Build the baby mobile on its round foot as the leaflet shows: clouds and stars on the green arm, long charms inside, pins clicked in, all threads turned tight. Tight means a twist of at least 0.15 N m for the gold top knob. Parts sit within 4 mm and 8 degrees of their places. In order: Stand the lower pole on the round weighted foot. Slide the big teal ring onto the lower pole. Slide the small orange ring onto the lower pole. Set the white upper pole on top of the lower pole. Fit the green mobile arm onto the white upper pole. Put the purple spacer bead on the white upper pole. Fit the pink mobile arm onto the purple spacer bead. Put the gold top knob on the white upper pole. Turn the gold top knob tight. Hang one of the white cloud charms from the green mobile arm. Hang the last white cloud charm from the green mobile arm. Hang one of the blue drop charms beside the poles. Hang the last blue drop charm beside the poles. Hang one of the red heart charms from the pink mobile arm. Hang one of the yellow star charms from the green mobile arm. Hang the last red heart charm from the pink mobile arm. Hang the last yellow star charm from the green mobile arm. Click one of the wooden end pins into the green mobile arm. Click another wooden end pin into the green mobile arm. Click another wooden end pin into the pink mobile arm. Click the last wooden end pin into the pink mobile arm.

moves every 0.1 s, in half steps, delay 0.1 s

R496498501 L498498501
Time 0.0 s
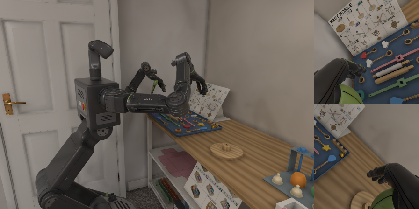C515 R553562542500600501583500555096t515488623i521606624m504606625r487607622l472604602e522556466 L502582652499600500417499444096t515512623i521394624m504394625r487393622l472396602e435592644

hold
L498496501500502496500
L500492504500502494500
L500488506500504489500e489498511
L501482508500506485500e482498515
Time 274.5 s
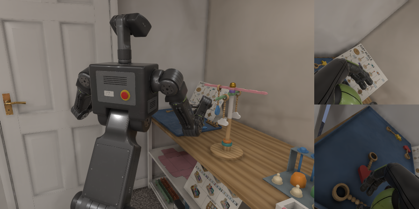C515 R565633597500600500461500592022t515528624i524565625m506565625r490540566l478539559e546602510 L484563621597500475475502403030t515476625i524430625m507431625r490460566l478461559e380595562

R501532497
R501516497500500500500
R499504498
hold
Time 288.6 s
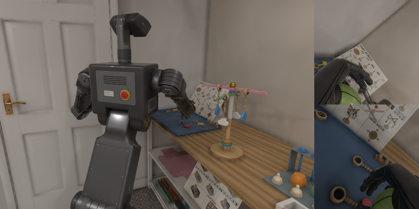C515 R552627624501600499592500538021t515529625i524565625m506565625r490540566l479539559e542582538 L484563621597500475475502403030t515476625i524430625m507431625r490460566l478461559e380595562

hold
hold
hold
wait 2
R502498495
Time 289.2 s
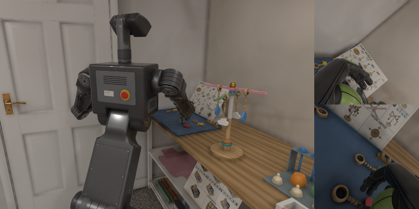C515 R553629624501600500593499538021t515529625i524565625m506565625r490540566l479539559e541583538 L484563621597500475475502403030t515476625i524430625m507431625r490460566l478461559e380595562

hold
R502498495
hold
hold
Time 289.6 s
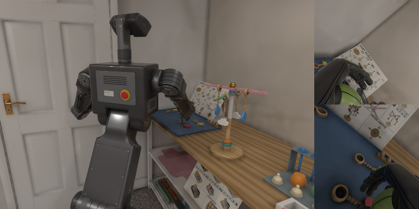C515 R553629624501600500592499538021t515529625i524565625m506565625r490540566l479539559e541583537 L484563621597500475475502403030t515476625i524430625m507431625r490460566l478461559e380595562

R503518497
R502538495502500499500
R502542495
R501532497
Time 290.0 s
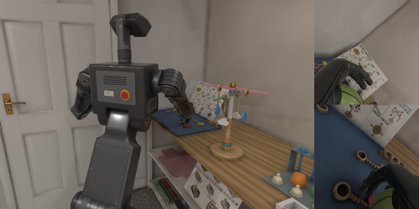C515 R553635624501600500593499538021t515529625i524565625m506565625r490540566l479539559e541585537 L484563621597500475475502403030t515476625i524430625m507431625r490460566l478461559e380595562

R501518497
hold
hold
hold
Rt500506500i500496501m500496501
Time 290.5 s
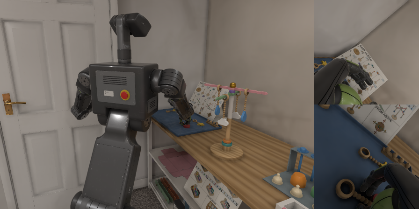C515 R553638624501600501592499538021t515529625i524565625m506565625r490540566l479539559e540585537 L484563621597500475475502403030t515476625i524430625m507431625r490460566l478461559e380595562

hold
Rt500506500i500495500m500495500
Rt500506499i500493499m500494499
Rt500507499i500493499m500494499
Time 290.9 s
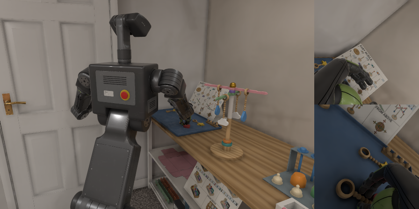C515 R553638624501600501592499538012t515533625i524560626m506560626r490540566l479539559e539585537 L484563621597500475475502403030t515476625i524430625m507431625r490460566l478461559e380595562

Ri500494500m500495500
Rt500503499i500499500m500500499
Rt501507498i499498499m500498499r500500499l500500499
Rt501511496i498496498m500497498r500500497l500500497
Rt501513496i499495498m500495498
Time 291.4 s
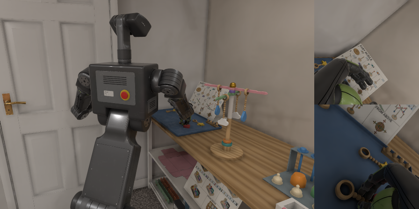C515 R553638624501600501592499538007t515535625i524556626m506557625r490540566l479539559e539585537 L484563621597500475475502403030t515476625i524430625m507431625r490460566l478461559e380595562

R501496497i499494498m499494498r500500497l501500497
R501470497r500500497e512492504
R499440492501498502500r500500497l501501498e523490499
R482428471502492516500r500500497l500500498e537506475
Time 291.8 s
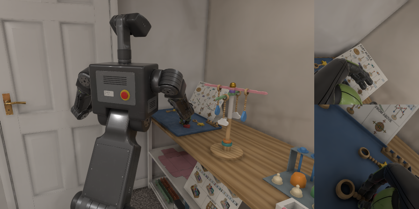C515 R553636624501600500593499538005t515536624i524556626m506557625r490540562l479539556e541585537 L484563621597500475475502403030t515476625i524430625m507431625r490460566l478461559e380595562

R465432443505486530500
R448452417507478545500r500501497l500500498
R438468402509472555500
R436476396510472558500
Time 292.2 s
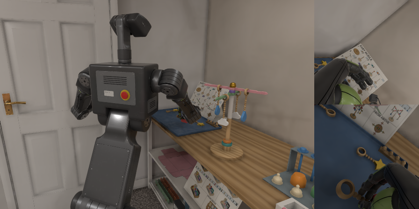C515 R545623613481598503587515547005t515536624i524556626m506556625r490540559l479540553e549590526 L484563621597500475475502403030t515476625i524430625m507431625r490460566l478461559e380595562

R436478396512472558500r499501498l500501499e520544398
R435476394514472559500
R437472394518472557500
R441470392523476558500r500502499l500501499
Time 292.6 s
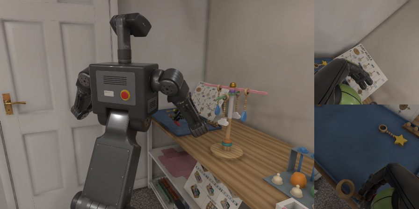C515 R529617591441581504562542566005t515536624i524556626m506556625r490542557l479541552e554600503 L484563621597500475475502403030t515476625i524430625m507431625r490460566l478461559e380595562

R446468390526478556500
R457468386529482553500
R470466381533488551500e456506343
R485466375536494548500e436492336
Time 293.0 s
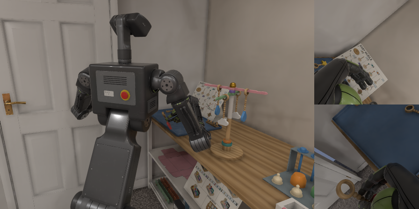C515 R517610568414551505532546583005t515536624i524556626m506556625r490543556l478542551e550606474 L484563621597500475475502403030t515476625i524430625m507431625r490460566l478461559e380595562

R500468373536500544500e419476343
R518472375535508540500e405462357
R534476377533514534500e397456379
R548480382531520529500e399454406
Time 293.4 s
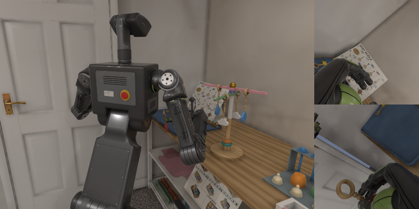C515 R516602541403519514519530593005t515536624i524556626m506556625r490543556l478542551e534601440 L484563620597500475475502403030t515476625i524430625m507431625r490460566l478461559e380595562

R561484386527522526500e411456432
R574486392522524524500e431462456
R585486398519526521500
R591488404515526516500
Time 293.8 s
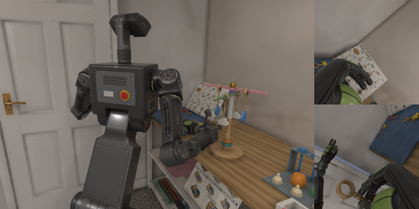C515 R528597517405497531530515594005t515536624i524556626m506556625r490543556l478542551e515592425 L484562620597500475475502403030t515476625i524430625m507431625r490460566l478461559e380595562

R596488411511526513500
R602484419509526512500
R607480428506528510500
R613476437503528507500e527512509
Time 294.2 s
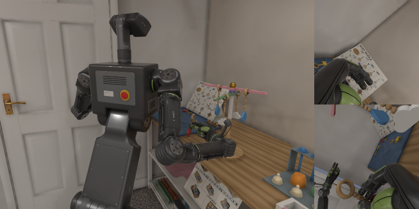C515 R549594498414485548547511588005t515536624i524556626m506556625r490543556l478542551e512588421 L484563620597500475475502403030t515476625i524430625m507431625r490460566l478461559e380595562

R615474442502526506500e537514513
R616470450501526504500e548516518
R616466457498526501500e557508514
R617462465497524499500
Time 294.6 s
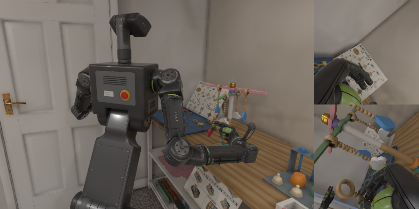C515 R573588486425481564563511577005t515536624i524556626m506556625r490543556l478542551e520590423 L484562620597500475475502403030t515476625i524430625m507431625r490460566l478461559e380595562

R619456470497524497500
R619452475495524493500
R617448482494524491500
R616444489496524489500
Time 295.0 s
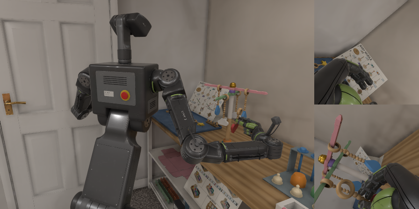C515 R599579480436485576575511565005t515536624i524556626m506556625r490543556l478542551e536587424 L484563620597500475475502403030t515476625i524430625m507431625r490460566l478461559e380595562

R616442493495524487500e578460508
R614440496495522487500e582452511
R606440501494520485500e576452518
R572452513496518489500
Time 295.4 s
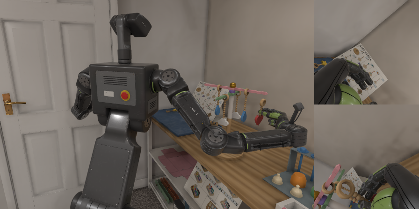C515 R624567479448494585585506552005t515536624i524556626m506556625r490543556l478542551e554578426 L484563620597500475475502403030t515476625i524430625m507431625r490460566l478461559e380595562

R532468522497512493500t501511497i498493497m500494497
R510482515499508496500
hold
hold
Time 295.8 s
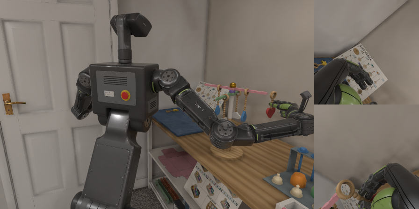C515 R635560482455499589589501545005t515536625i523555625m506556625r490543556l478542551e560574428 L484563620597500475475502403030t515476625i524430625m507431625r490460566l478461559e380595562

hold
hold
hold
R496498501
R495498504
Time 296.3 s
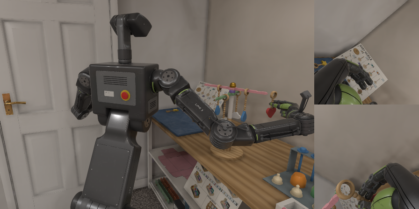C515 R635560482456499590590501544005t515535625i523555625m506556625r490543556l478542551e560575428 L484563620597500475475502403030t515476625i524430625m507431625r490460566l478461559e380595562

hold
hold
hold
R487496511496498501500
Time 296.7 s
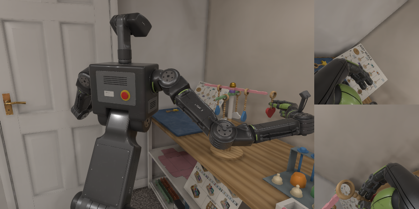C515 R635560483456499590590501544005t515535625i523555625m506556625r490543556l478542551e560575428 L484563620597500475475502403030t515476625i524430625m507431625r490460566l478461559e380595562

R476494522494496502500i499495498
R472494526
R472496526
R467498532
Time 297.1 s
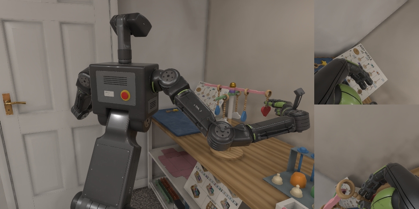C515 R630560487454501589589503546005t515536625i523556625m506556625r490543556l478542551e557576426 L484563620597500475475502403030t515476625i524430625m507431625r490460566l478461559e380595562

R463500536
R470504529e480510493
R482508515
R491506506
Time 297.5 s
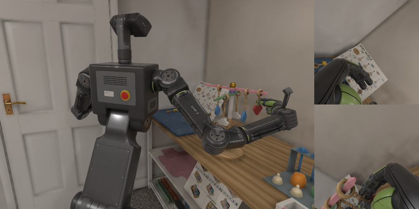C515 R624561493454501589589503546005t515536625i523556625m506556625r490543556l478542551e552579425 L484563620597500475475502403030t515476625i524430625m507431625r490460566l478461559e380595562

hold
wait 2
Rt501509498i500496499m500496498
Rt500503499i500498499m500499499
Rt500499500i500501500m500501500
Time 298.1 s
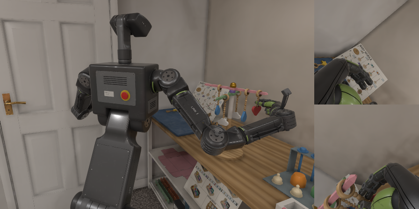C515 R624562494454501589589503546005t515536625i523556625m506556625r490543556l478542551e552579425 L484563620597500475475502403030t515476625i524430625m507431625r490460566l478461559e380595562

Rt500497500i499503500m500503500
Rt500495500i500505500m500505500
Rt500488499i500512500m500512500r500498503l500498504
Rt500491499m500510500r500496505l500499503
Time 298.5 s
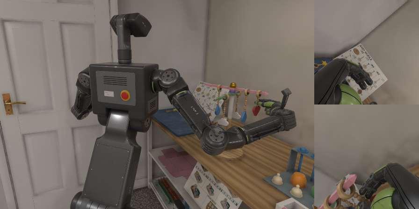C515 R624562494454501589589503546012t515532625i523559625m506560625r490543556l478542551e552579425 L484563620597500475475502403030t515476625i524430625m507431625r490460566l478461559e380595562

Rt500495500r500499505l501498506
Rr500500503l501499504
Rr500500502l500500503
Rr500500502l500500502
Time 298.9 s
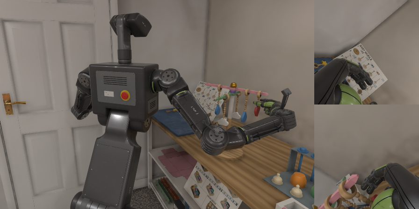C515 R624562494454501589589503546031t515524624i523569625m506569625r490541561l479539557e552579425 L484563620597500475475502403030t515476625i524430625m507431625r490460566l478461559e380595562

Rr500500502
Rr500500502
Rr500500502l501500501
hold
Rr500500502 L499504496497502499500
L499530470485508489500
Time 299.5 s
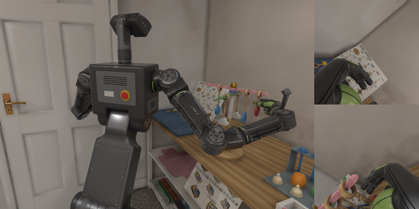C515 R624562494454501589589503546031t515524625i523569625m506570625r490541565l479539559e552579425 L484563620597500475475502403030t515476625i524430625m507431625r490460566l478461559e380595562

L500562440472516479500
L496580418468518478500
L488586408470516484500
L481584402475514491500
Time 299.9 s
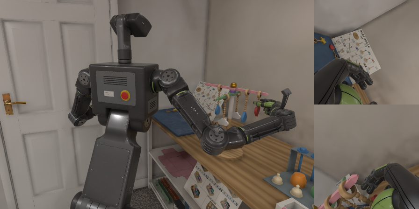C515 R624562494454501589589503546031t515524625i523569625m506570625r490541566l479539559e552579425 L484576606592482466464487408030t515476625i524430625m507431625r490460566l478461559e379601550

L480582400481512497500
L480580400486508503500
L482578400488506509500
L482576400492506512500
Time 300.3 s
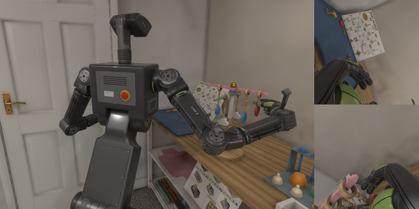C515 R624562493454501589589503546031t515524625i523569625m506570625r490541566l479539559e552579425 L480594584590477463458475413030t515476625i524430625m507431625r490460566l478461559e376606527

L484574399493508516500
L487572396494506517500
L488570393497506519500
L490568392499506520500
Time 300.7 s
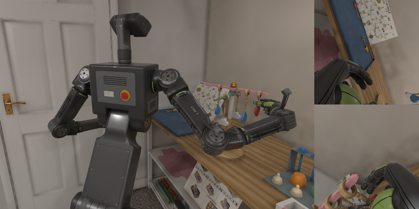C515 R624562493454501589589503546031t515524625i523569625m506570625r490541566l479539559e552579425 L477610560591485460458466416030t515476625i524430625m507431625r490460566l478461559e370601508

L491564396502506521500
L495552410503504518500
L496540429501504514500
L496522463
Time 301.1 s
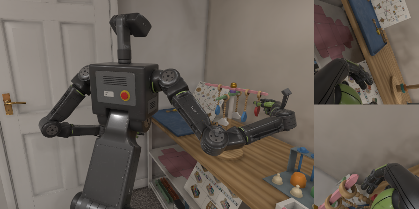C515 R624562493454501589589503546031t515524625i523569625m506570625r490541566l479539559e552579425 L475623538590498457460461417030t515476625i524430625m507431625r490460566l478461559e367594494

L498508490500502504500
hold
hold
hold
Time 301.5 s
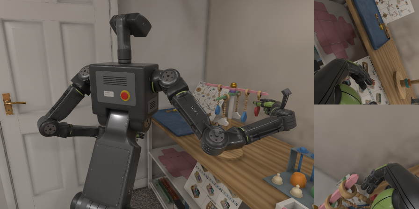C515 R624562493454501589589503546031t515524625i523569625m506570625r490541566l479539559e552579425 L475625535590501456461460417030t515476625i524430625m507431625r490460566l478461559e366592492

hold
L499500503
L500502506
hold
hold
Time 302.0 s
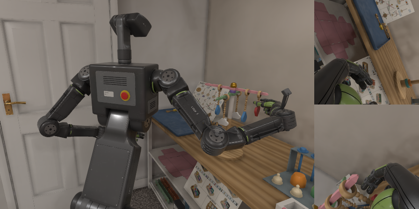C515 R624562493454501589589503546031t515524625i523569625m506570625r490541566l479539559e552579425 L475625536590501456461460417030t515476625i524430625m507431625r490460566l478461559e366592492

hold
R509498484
R522498463
R541498452
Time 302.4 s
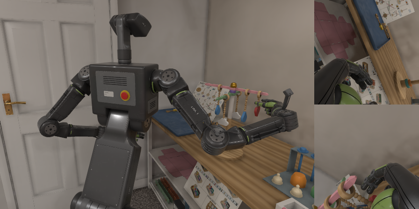C515 R625562491454501589589503545031t515524625i523569625m506570625r490541566l479539559e552579425 L475625536590501456460460417030t515476625i524430625m507431625r490460566l478461559e366592493

R555498448
R552498458
R542498471
R523498487
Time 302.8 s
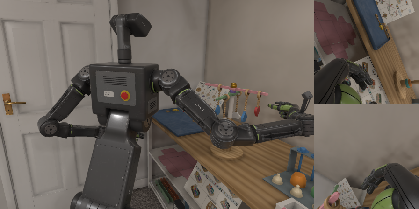C515 R636562480454501589589503546031t515524625i523570625m506570625r490541566l479539559e561574428 L475625536590501456461460417030t515476625i524430625m507431625r490460566l478461559e366592492

hold
hold
hold
R499498503
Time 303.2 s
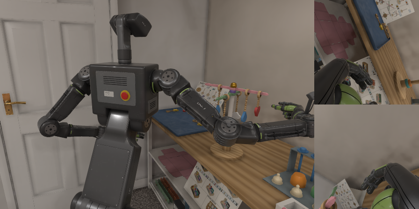C515 R638562479454501589589503546031t515524625i523570625m506570625r490541566l479539559e564572429 L475625536590501456461460417030t515476625i524430625m507431625r490460566l478461559e366592492

R501498504
hold
hold
hold
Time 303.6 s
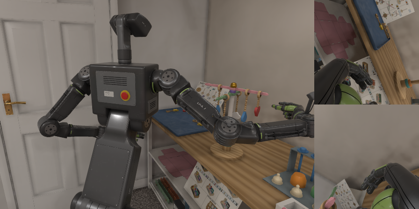C515 R638562479454501589589503546031t515524625i523570625m506570625r490541566l479539559e564572429 L475625536590501456461460417030t515476625i524430625m507431625r490460566l478461559e366592492

R462520502493492505500e477502481
R426544499487484510500
R402558496484480513500
R392562497481476516500e439526475
